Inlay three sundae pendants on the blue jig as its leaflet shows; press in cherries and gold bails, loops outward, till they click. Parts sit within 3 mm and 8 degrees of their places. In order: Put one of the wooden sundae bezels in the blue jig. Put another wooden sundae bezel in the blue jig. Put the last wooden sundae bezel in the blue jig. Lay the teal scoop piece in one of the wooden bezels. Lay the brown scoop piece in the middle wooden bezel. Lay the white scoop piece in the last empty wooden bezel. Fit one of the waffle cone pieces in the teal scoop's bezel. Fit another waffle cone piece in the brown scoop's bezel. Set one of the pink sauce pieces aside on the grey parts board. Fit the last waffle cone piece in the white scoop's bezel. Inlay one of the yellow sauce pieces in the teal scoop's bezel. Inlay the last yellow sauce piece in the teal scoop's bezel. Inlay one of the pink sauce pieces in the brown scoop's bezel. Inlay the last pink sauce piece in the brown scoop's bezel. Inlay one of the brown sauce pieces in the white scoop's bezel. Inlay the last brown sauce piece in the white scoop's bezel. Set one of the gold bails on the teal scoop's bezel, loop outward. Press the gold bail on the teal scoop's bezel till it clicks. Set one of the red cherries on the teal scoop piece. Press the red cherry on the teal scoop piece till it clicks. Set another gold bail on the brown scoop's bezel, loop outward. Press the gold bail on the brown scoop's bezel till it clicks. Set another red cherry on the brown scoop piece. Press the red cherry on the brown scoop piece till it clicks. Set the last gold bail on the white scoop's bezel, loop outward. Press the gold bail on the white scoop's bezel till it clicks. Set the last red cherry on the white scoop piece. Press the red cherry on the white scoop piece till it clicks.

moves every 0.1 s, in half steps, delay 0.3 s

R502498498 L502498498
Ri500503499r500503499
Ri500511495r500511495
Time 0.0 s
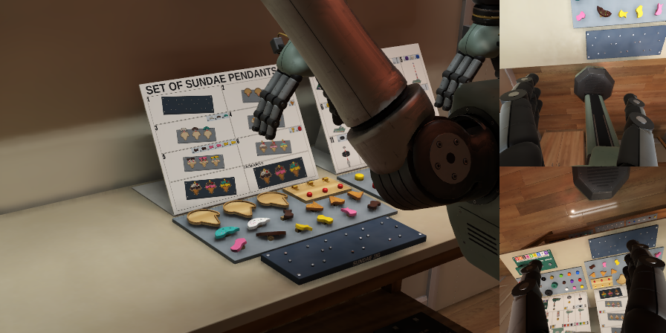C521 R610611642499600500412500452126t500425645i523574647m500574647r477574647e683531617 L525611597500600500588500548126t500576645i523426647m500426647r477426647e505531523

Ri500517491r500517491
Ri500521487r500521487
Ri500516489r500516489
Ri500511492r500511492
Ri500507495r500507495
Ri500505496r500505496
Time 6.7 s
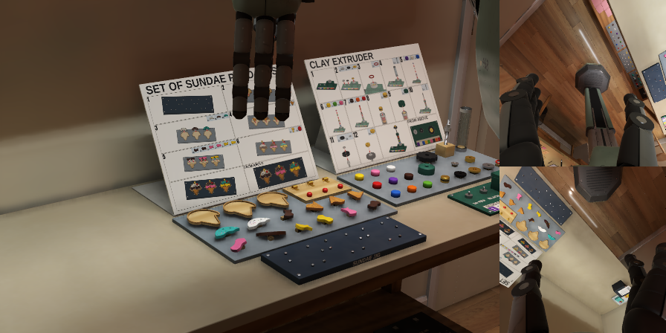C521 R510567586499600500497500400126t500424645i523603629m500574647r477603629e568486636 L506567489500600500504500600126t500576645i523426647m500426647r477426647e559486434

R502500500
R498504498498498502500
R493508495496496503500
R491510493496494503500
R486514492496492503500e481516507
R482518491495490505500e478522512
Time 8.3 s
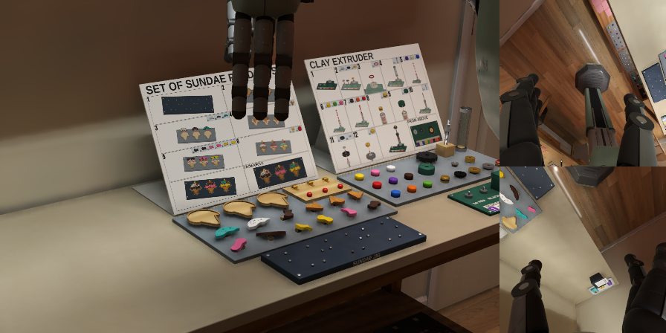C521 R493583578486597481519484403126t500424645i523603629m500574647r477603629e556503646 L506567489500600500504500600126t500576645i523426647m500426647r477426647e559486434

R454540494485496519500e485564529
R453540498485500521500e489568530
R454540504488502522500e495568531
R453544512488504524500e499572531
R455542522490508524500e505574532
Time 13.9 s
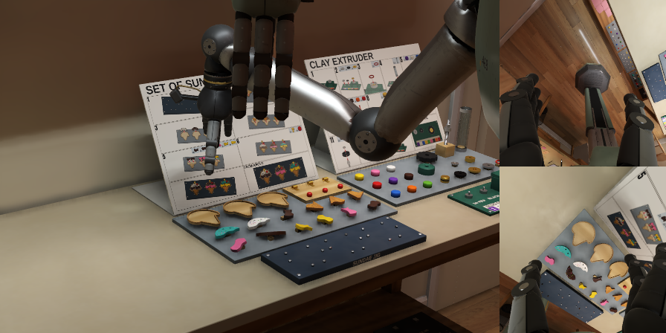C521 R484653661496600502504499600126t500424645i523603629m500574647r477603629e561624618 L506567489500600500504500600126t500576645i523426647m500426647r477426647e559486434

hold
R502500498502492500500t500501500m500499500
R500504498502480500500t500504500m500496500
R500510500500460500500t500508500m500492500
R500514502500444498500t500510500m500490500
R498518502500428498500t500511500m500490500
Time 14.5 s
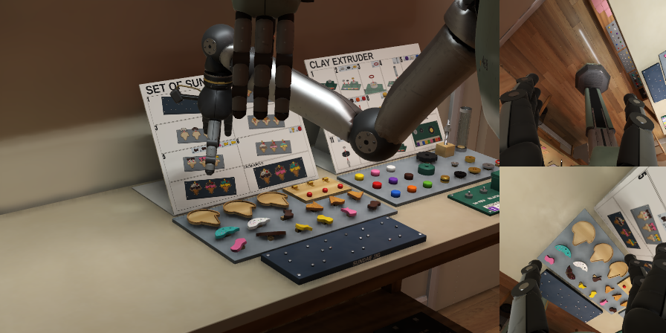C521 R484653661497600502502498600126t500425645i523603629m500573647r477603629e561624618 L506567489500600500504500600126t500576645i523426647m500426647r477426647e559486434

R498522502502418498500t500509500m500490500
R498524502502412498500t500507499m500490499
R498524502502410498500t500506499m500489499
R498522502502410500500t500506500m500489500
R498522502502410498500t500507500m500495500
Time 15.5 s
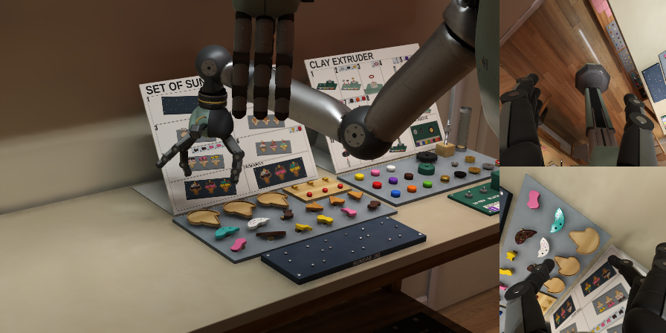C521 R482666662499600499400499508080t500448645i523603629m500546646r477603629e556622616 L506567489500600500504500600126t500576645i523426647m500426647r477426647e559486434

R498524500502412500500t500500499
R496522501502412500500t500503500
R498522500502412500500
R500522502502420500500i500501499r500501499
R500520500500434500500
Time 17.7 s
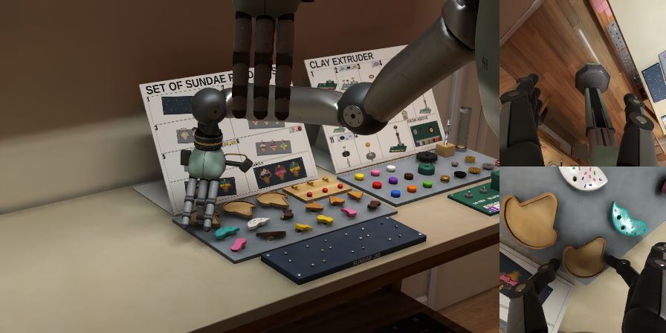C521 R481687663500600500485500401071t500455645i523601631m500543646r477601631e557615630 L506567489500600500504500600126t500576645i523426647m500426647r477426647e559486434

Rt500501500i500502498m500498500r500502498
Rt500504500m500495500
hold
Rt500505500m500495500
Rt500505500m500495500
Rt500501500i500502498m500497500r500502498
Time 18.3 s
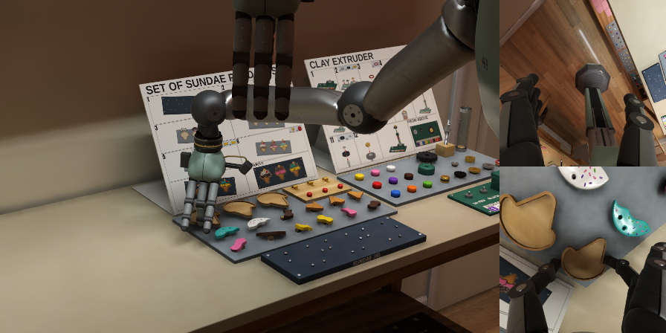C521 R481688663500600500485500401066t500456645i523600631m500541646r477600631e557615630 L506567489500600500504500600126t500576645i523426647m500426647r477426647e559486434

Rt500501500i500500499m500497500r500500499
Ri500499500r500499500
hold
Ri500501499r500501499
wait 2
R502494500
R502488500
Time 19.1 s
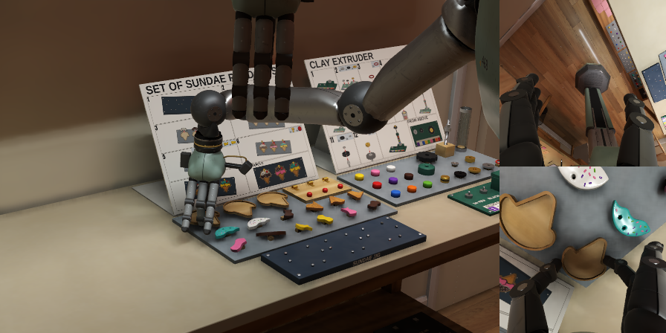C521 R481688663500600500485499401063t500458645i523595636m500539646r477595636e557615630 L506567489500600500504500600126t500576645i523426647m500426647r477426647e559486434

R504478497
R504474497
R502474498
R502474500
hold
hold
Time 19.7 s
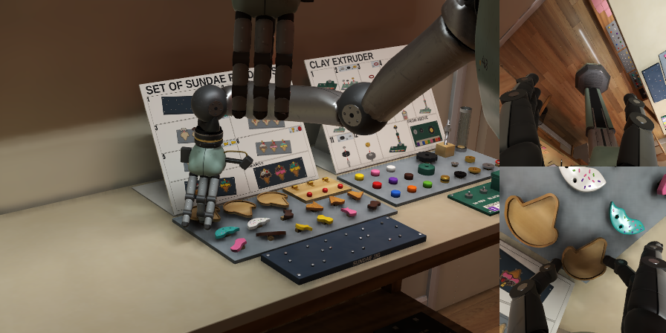C521 R481684663500600499485499401063t500458645i523595636m500539646r477595636e556615629 L506567489500600500504500600126t500576645i523426647m500426647r477426647e559486434

R504496497
hold
hold
R502498498
Re495486517
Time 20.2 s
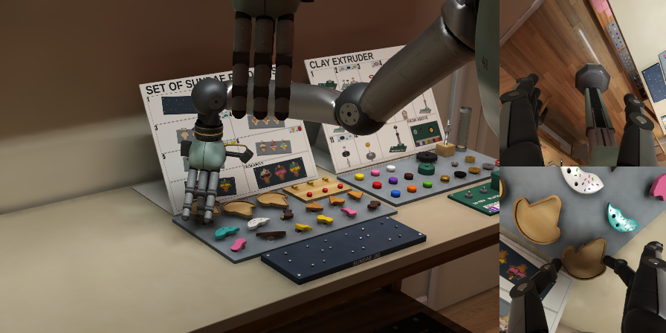C521 R481682663500600499485499401063t500458645i523595636m500539646r477595636e555615628 L506567489500600500504500600126t500576645i523426647m500426647r477426647e559486434

Re491474530
R502496500e492470534
Re491470532
Re493472530
R504496497e493470528
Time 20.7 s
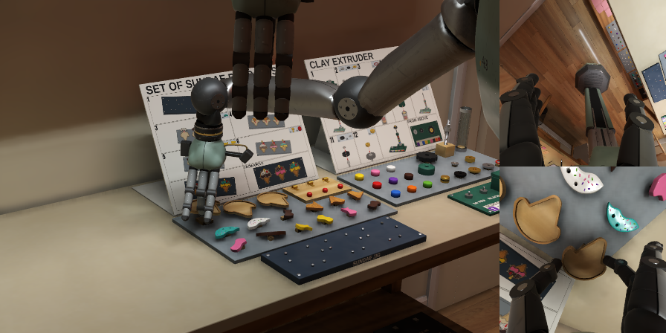C521 R481682663500600500485500401063t500458645i523595636m500539646r477595636e554611633 L506567489500600500504500600126t500576645i523426647m500426647r477426647e559486434

Re492470526
R502496498e492472524
Re491472520
R502498498e491472518
R504498497e491472518
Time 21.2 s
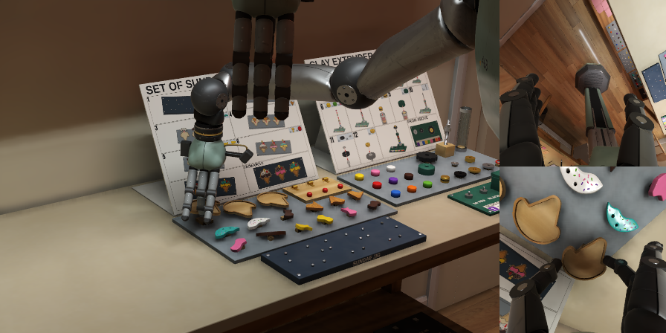C521 R481682663500600500484500401063t500458645i523595636m500539646r477595636e553604641 L506567489500600500504500600126t500576645i523426647m500426647r477426647e559486434

Re493476515
R503496495e490476514
Re490474514
hold
Re487476506
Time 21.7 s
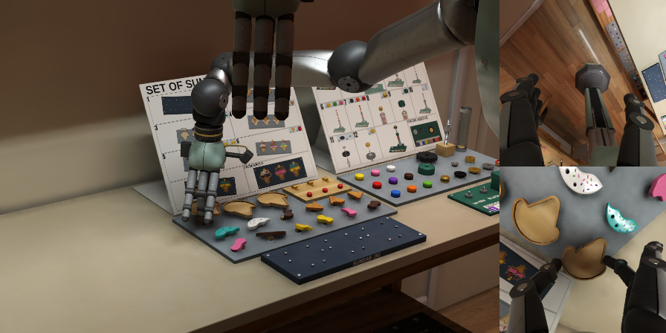C521 R481682663500600500484500401063t500458645i523595636m500539646r477595636e552598646 L506567489500600500504500600126t500576645i523426647m500426647r477426647e559486434

R503498495498498498500e485472507
Re484460513
Re490468512
R504498497e493478507
Re490478504
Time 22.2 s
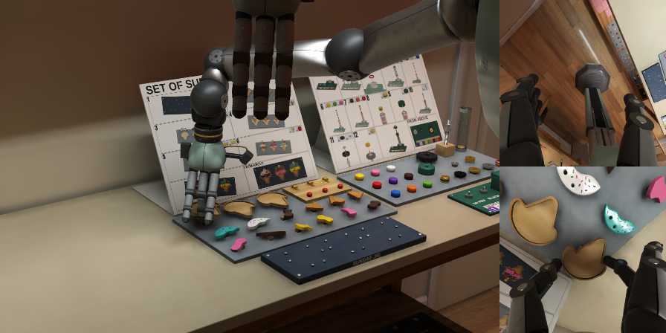C521 R481682663500600500485500401063t500458645i523595636m500539646r477595636e550591649 L506567489500600500504500600126t500576645i523426647m500426647r477426647e559486434

Re490476504
R503498495e490478504
Re490478504
R504498497e490476502
R504496497e492478501
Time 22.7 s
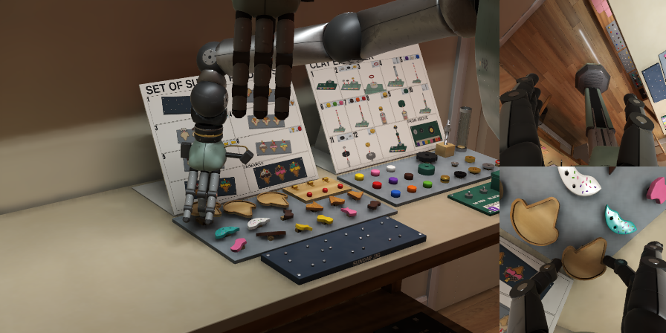C521 R481682663500600500485500401063t500458645i523595636m500539646r477595636e549586651 L506567489500600500504500600126t500576645i523426647m500426647r477426647e559486434

R504490499e494486501
R508484497
R515482495
R532484495500502500500
R558488494
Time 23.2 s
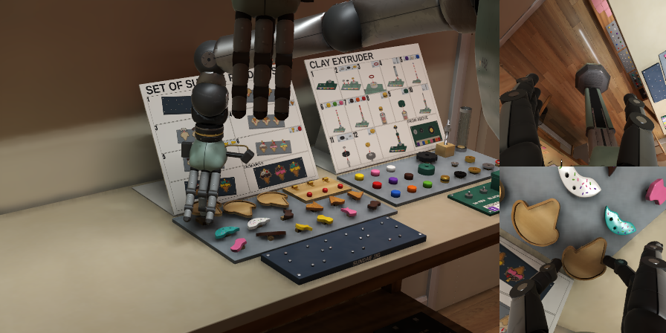C521 R481680663499600500485500401063t500458645i523595636m500539646r477595636e549581654 L506567489500600500504500600126t500576645i523426647m500426647r477426647e559486434

R583494490500502500500
R609498487500504500500
R624498487500504502500
R629498486500504502500
R631498483498504500500
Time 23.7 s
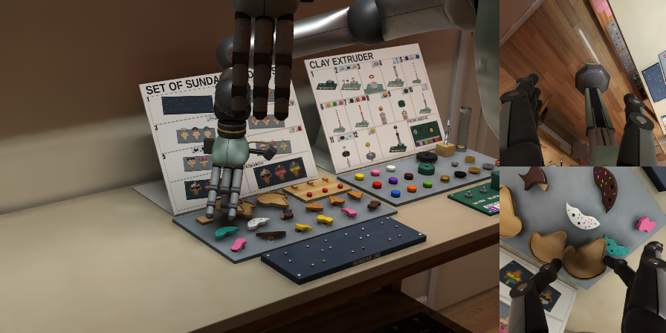C521 R499678662499600500483500402063t500458645i523595636m500539646r477595636e567579666 L506567489500600500504500600126t500576645i523426647m500426647r477426647e559486434

R627498482498504500500
R627498484500504500500
R627498484500504500500
R631498483498504500500
R629498484498504502500
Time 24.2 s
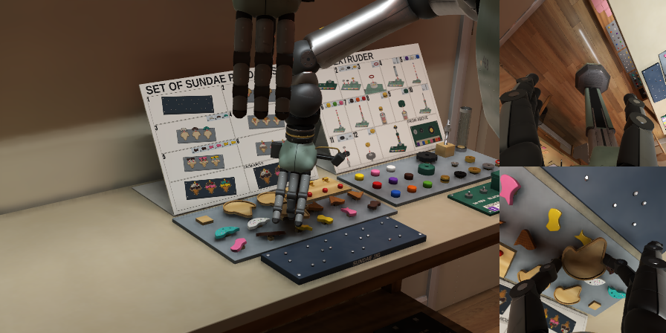C521 R533678659498600501479501402063t500458645i523595636m500539646r477595636e593565677 L506567489500600500504500600126t500576645i523426647m500426647r477426647e559486434

R623498485500504502500
R609500487500504500500
R592504490
R560512494
R535518494500502500500
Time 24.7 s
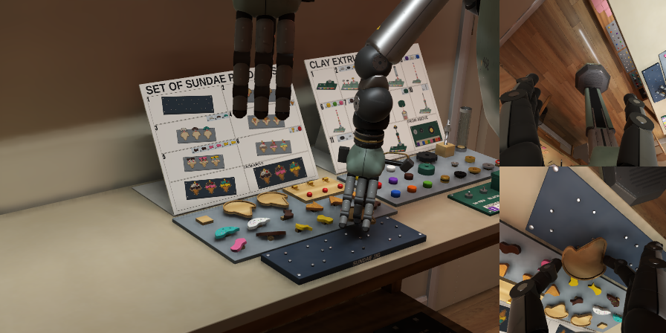C521 R564678656497600502475501403063t500458645i523595636m500539646r477595636e606548678 L506567489500600500504500600126t500576645i523426647m500426647r477426647e559486435

R518518497
R506512499
R502506500
hold
hold
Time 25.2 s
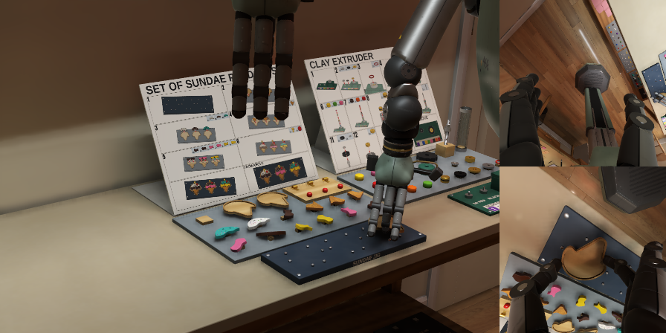C521 R576682655497600502474501404063t500458645i523595636m500539646r477595636e608544678 L506567489500600500504500600126t500576645i523426647m500426647r477426647e559486435

R502500498
R495508505498498502500
R492516514
R494512511
R498504502
R500502498
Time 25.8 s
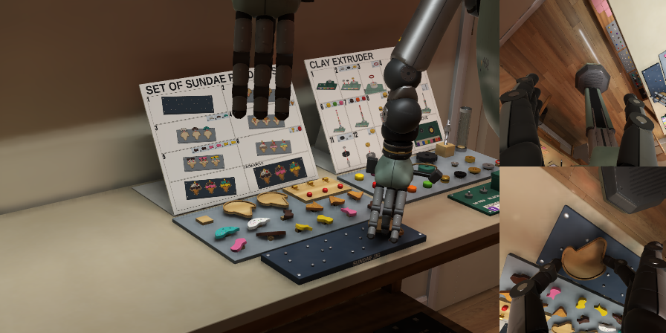C521 R575684656497600501474500403063t500458645i523595636m500539646r477595636e607545678 L506567489500600500504500600126t500576645i523426647m500426647r477426647e559486435

R502502498
R502504498
R502504498
hold
hold
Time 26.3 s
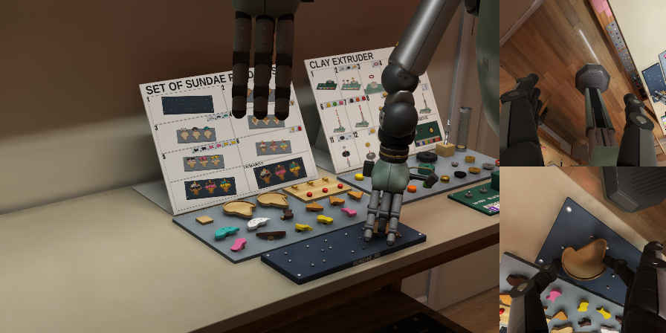C521 R574686657496600501475500403063t500458645i523595636m500539646r477595636e607547678 L506567489500600500504500600126t500576645i523426647m500426647r477426647e559486435

R502500498
R502498500
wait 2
R502502498
R502504498500500498500
R502506498
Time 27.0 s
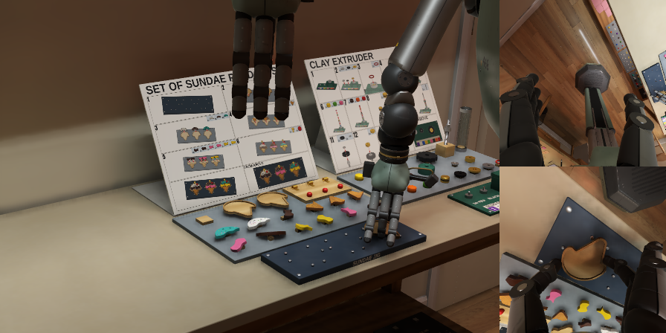C521 R574687658496600501475500403063t500458645i523595636m500539646r477595636e607547678 L506567489500600500504500600126t500576645i523426647m500426647r477426647e559486435

hold
hold
R502502500
R502500500
R504498499498502500500
R504498499498502498500
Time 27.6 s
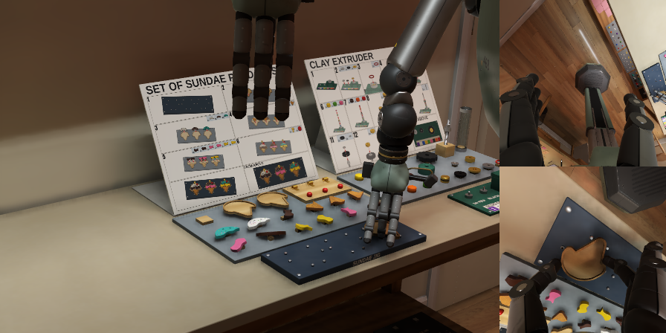C521 R574687657497600501475500403063t500457645i523595636m500538646r477595636e606548678 L506567489500600500504500600126t500576645i523426647m500426647r477426647e559486435

R504502499
R502504500
hold
R502504500498500500500
hold
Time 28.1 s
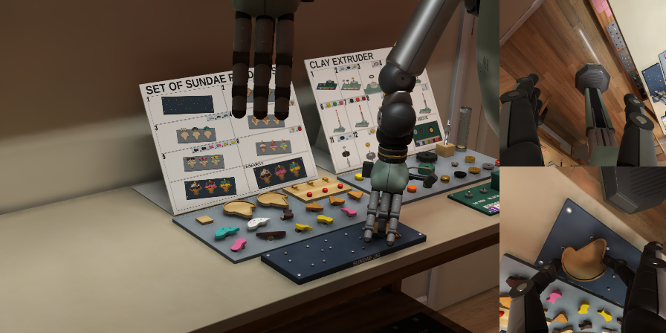C521 R575687658498600500474500403063t500458645i523595636m500539646r477595636e606548678 L506567489500600500504500600126t500576645i523426647m500426647r477426647e559486435

hold
R502502498
Rt500502500i500503498r500503498
Rt500501500i500501499m500499500r500501499
Rt500499500i500501500m500501500r500500499
Ri500499501r500499501
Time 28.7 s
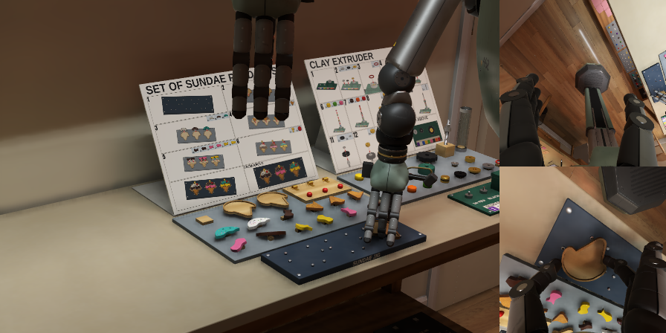C521 R575687657499600500474500403063t500457645i523595636m500539647r477595636e606548678 L506567489500600500504500600126t500576645i523426647m500426647r477426647e559486435

Rt500499500m500502500r500497502
Rt500498500
Rt500496500m500504500r500499501
Rt500494500m500505500r500500501
Rt500493500m500504500
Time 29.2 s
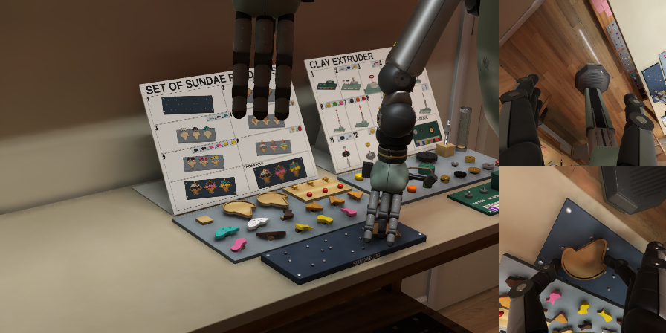C521 R575687657499600500474500403065t500457645i523595635m500540646r477593637e606548678 L506567489500600500504500600126t500576645i523426647m500426647r477426647e559486435

Rt500493500m500502500r500501499
Rt500494500r500501500
Rr500500501
R500500500r500500501
R500494500r500501499
R500488500
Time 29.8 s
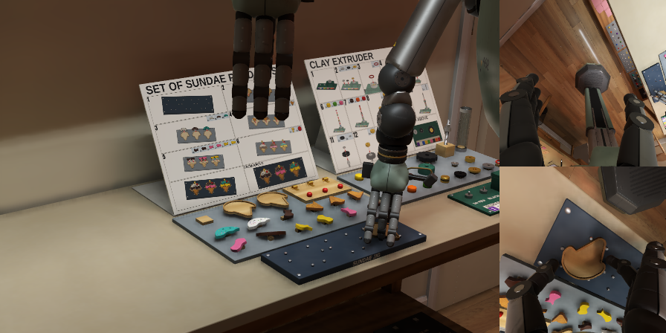C521 R575687657499600500474499403075t500452645i523595636m500544646r477595636e606548678 L506567489500600500504500600126t500576645i523426647m500426647r477426647e559486435

R502482500t500501500i500502498m500501500r500504497
R502476498t500503500i500505496
R502476498t500504500r500508494
R502480498i500507494r500505496
R502488498r500504496
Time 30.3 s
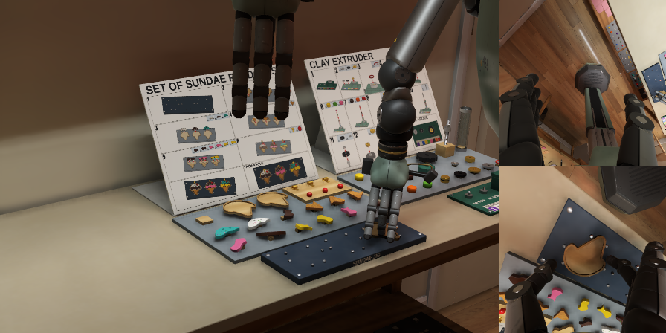C521 R574684657498600499474499403077t500450645i523595635m500545646r477595635e607545678 L506567489500600500504500600126t500576645i523426647m500426647r477426647e559486435

Rr500504496
hold
Ri500502498
hold
R502494498i500503498e506504499
R500488498t500501500i500502498m500498500
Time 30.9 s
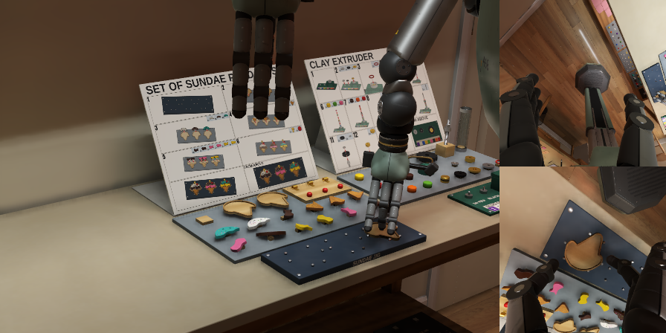C521 R574681658498600499474499403074t500453645i523601631m500545646r477598633e608543678 L506567489500600500504500600126t500576645i523426647m500426647r477426647e559486435

R493484505500498500500m500497500
R482486513t500502500i500498502m500496500r500502498
R458492526t500501500i500501499m500499500r500504496
R435498538500498500500t500501500m500501500r500504496
R417500551502496500500t500501500r500504496
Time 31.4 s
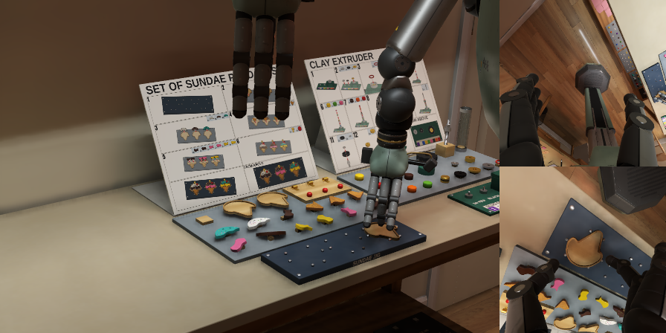C521 R572678659499600499475499403071t500454645i523602630m500543646r477598633e609542678 L506567489500600500504500600126t500576645i523426647m500426647r477426647e559486435

R403498561502496500500i500503497
R397498564500496498500
R395498565500496500500
R395498565502496500500i500503497
R399496562502496500500r500504497
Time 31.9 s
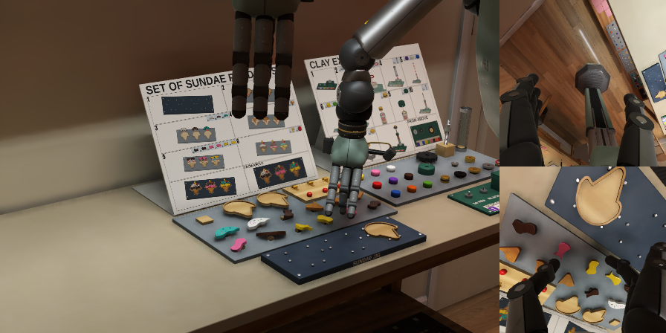C521 R552678671499600499477499403071t500454645i523600631m500543646r477597634e605550679 L506567489500600500504500600126t500576645i523426647m500426647r477426647e559486435

R410498554502496500500
R425500547e430550480
R445506534r500504496
R467512520
R487514508502498502500r500504497
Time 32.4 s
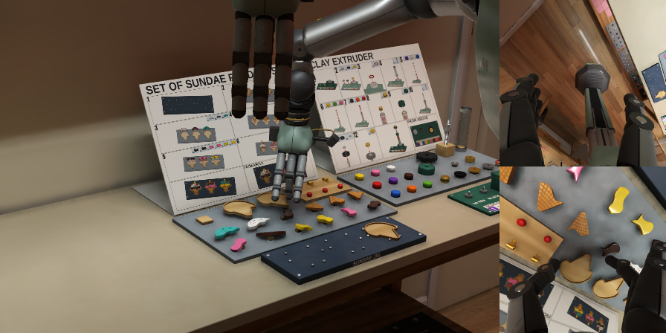C521 R523679689500600499481499402071t500455645i523600631m500543646r477599632e586570675 L506567489500600500504500600126t500576645i523426647m500426647r477426647e559486434

R498510502r500503498
Rr500503497
hold
Rr500502498
hold
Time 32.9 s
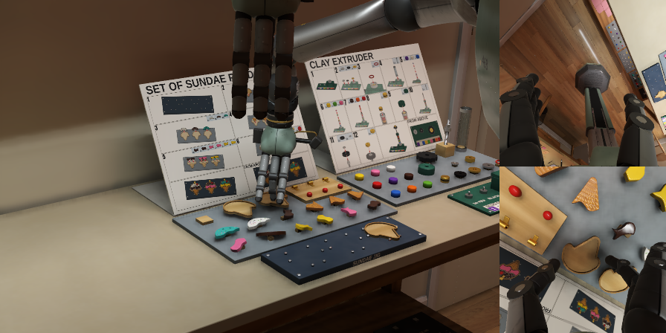C521 R518682692500600499482499402071t500455645i523600631m500543646r477602630e581574673 L506567489500600500504500600126t500576645i523426647m500426647r477426647e559486434

R502498500
R500504502
R498508502502500498500
R496510503
R497512505
R500514502
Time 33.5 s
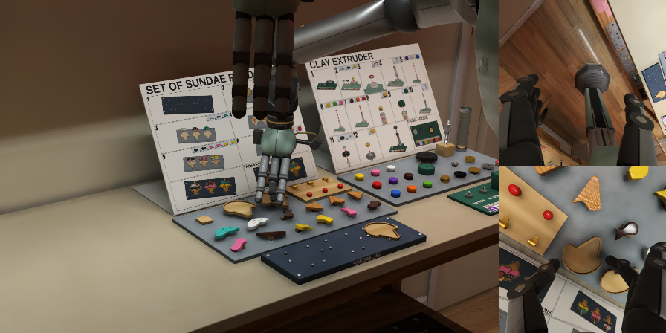C521 R518683692500600500481500402071t500455645i523600631m500543646r477601631e580575672 L506567489500600500504500600126t500576645i523426647m500426647r477426647e559486434

R502514498
R502510500
R502504500
R502500498
hold
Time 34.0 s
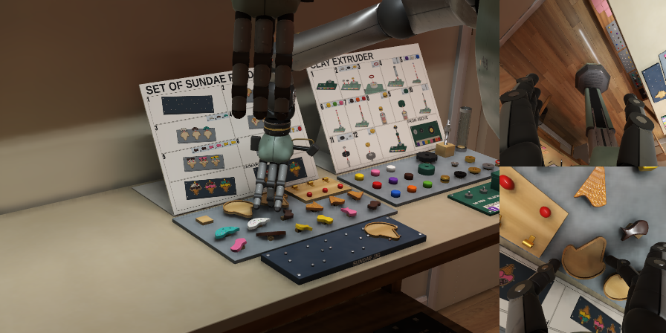C521 R518687693501600500481500402071t500455645i523600631m500543646r477601631e577578671 L506567489500600500504500600126t500576645i523426647m500426647r477426647e559486434

hold
Rt500502500i500502498m500498500r500502498
Rt500505500m500495500
hold
Rt500505500m500495500r500502498
Rt500501500m500499500
Rt500502500i500502498m500496500r500501499
Ri500501499r500499500
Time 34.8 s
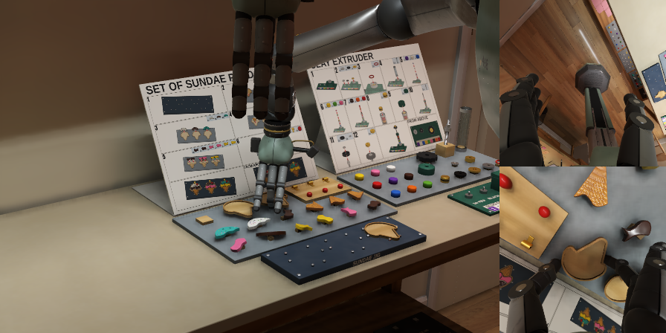C521 R517687693501600500481500402064t500458645i523599632m500540647r477600631e577578670 L506567489500600500504500600126t500576645i523426647m500426647r477426647e559486434

Ri500500499
Ri500500499r500499500
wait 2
R502492498
R502486498
R502480498
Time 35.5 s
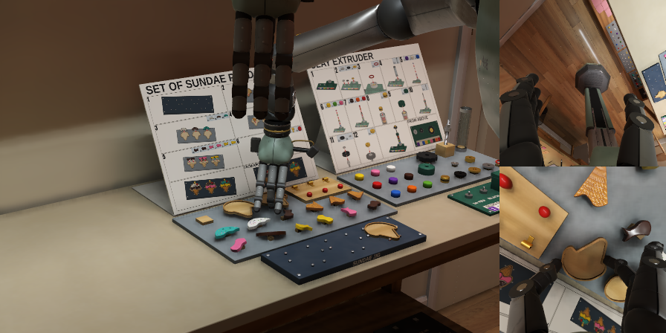C521 R517687693501600500481500402063t500458645i523595636m500539647r477594636e577578670 L506567489500600500504500600126t500576645i523426647m500426647r477426647e559486434

R504476497
R504472499
R502474498
R502484498
hold
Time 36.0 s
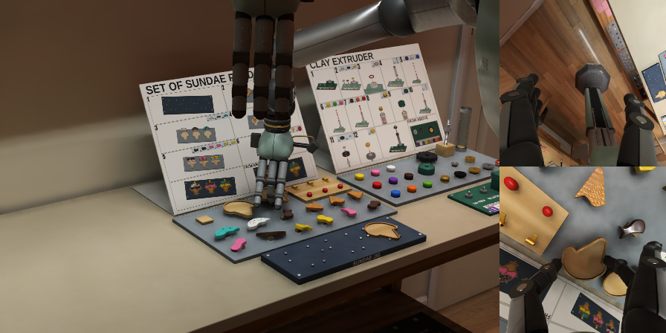C521 R518683693501600500481501402063t500458645i523594636m500539647r477594637e579575672 L506567489500600500504500600126t500576645i523426647m500426647r477426647e559486434

hold
R502492498
R503486495
R508482488500502500500
R516484477
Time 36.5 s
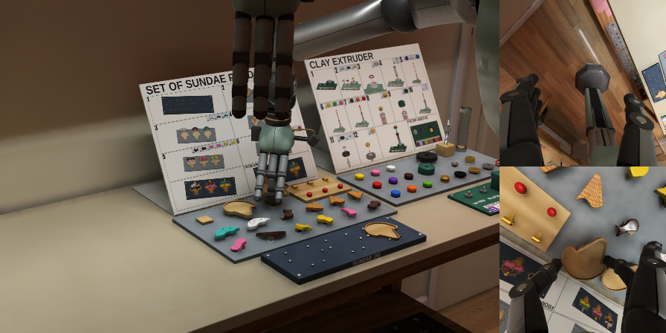C521 R517681693501600500481500402063t500458645i523594636m500539647r477594637e579575672 L506567489500600500504500600126t500576645i523426647m500426647r477426647e559486434

R533490456
R547494433500502500500
R562496412
R570498401500502502500
R573498394498504502500
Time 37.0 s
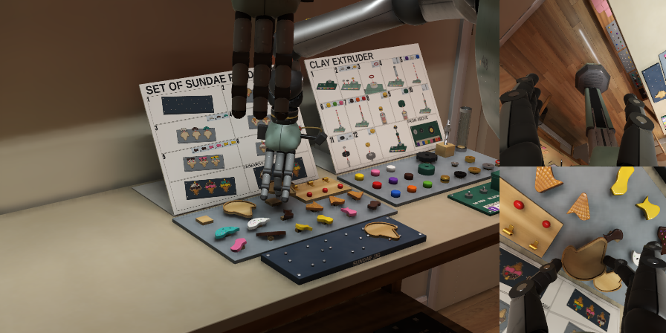C521 R524678684501600500480501402063t500458645i523594636m500539647r477594637e587569675 L506567489500600500504500600126t500576645i523426647m500426647r477426647e559486434

R573498392498504500500
R573498392
R570500399498502500500
R560508414
R547516431500502502500
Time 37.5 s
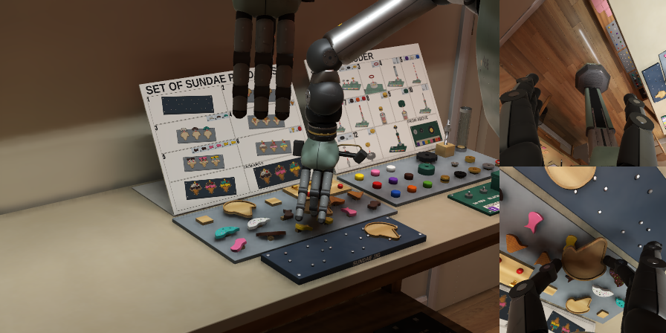C521 R543678657500600501477501403063t500458645i523594636m500539647r477594637e598560678 L506567489500600500504500600126t500576645i523426647m500426647r477426647e559486434

R529522456
R514524477
R507522493
R504516497
hold
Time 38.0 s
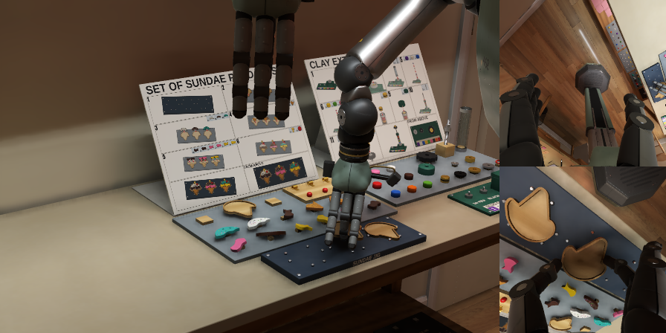C521 R553682642499600501476501403063t500458645i523594636m500539647r477594637e598562678 L506567489500600500504500600126t500576645i523426647m500426647r477426647e559486435

R502500498
hold
hold
R500500498500502500500
R499502496498502498500
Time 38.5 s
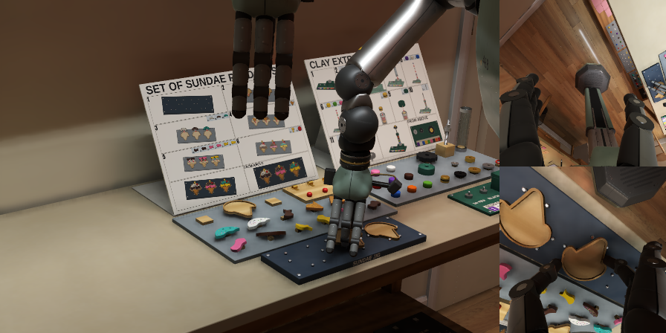C521 R554685641499600501476501403063t500458645i523594636m500539647r477594637e598563678 L506567489500600500504500600126t500576645i523426647m500426647r477426647e559486434

R499502496
R500504498500500500500
R502504500
R504504499
hold
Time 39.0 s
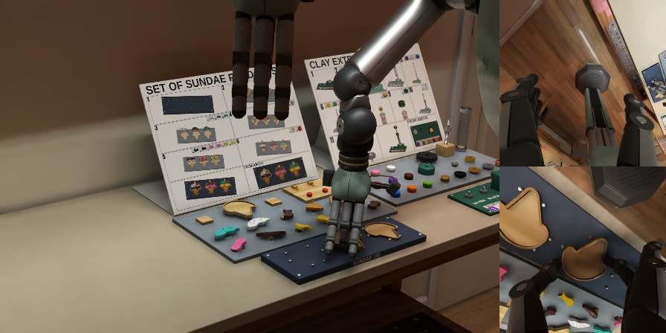C521 R553686641499600500475500403063t500458645i523594636m500539647r477594637e597564678 L506567489500600500504500600126t500576645i523426647m500426647r477426647e559486435

hold
Ri500503498m500498500r500504497
Rt500501500i500501499m500499500r500501499
Rt500499500i500501500m500501500r500499500
Rr500499501
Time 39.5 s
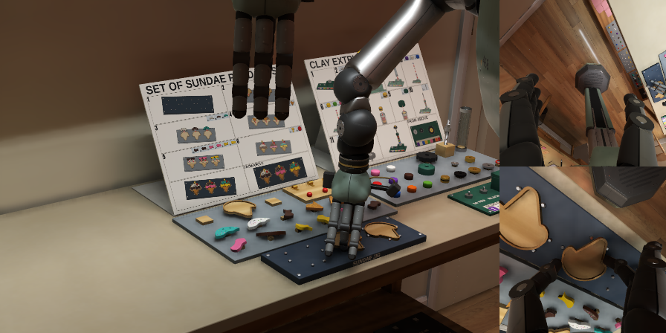C521 R553687641499600500475500403063t500458645i523595636m500539647r477594637e597565677 L506567489500600500504500600126t500576645i523426647m500426647r477426647e559486435

Rt500499500m500501500r500497502
Rt500498500i500499501m500502500
Rt500496500i500498502m500504500r500499500
Rt500495500m500506500
Rt500497500i500501500m500506500
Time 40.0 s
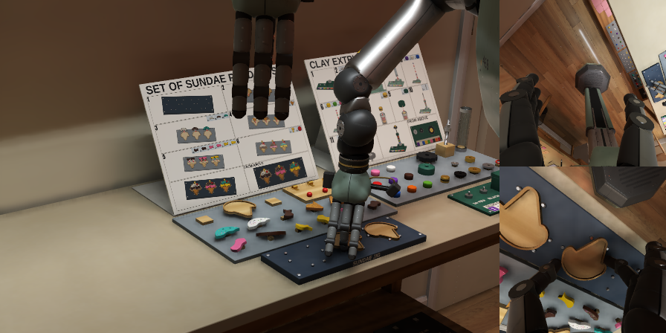C521 R553687641499600500475500403065t500457645i523595636m500540647r477590639e597565677 L506567489500600500504500600126t500576645i523426647m500426647r477426647e559486435

hold
Rm500502500
R502492498m500499500
R502486498
R502480500i500505496m500499500r500506496
R502476500i500506495r500511492
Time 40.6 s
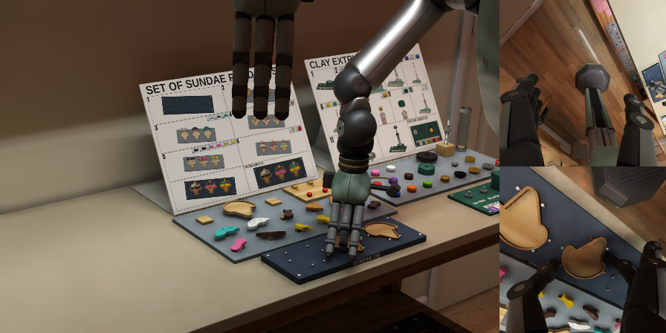C521 R553687641499600500475500403075t500453645i523594637m500546647r477588640e597564678 L506567489500600500504500600126t500576645i523426647m500426647r477426647e559486435

R502478498i500507494r500509493
R502482498i500504496r500505496
R502488500i500504497r500506495
Ri500504496
Ri500504497r500504496
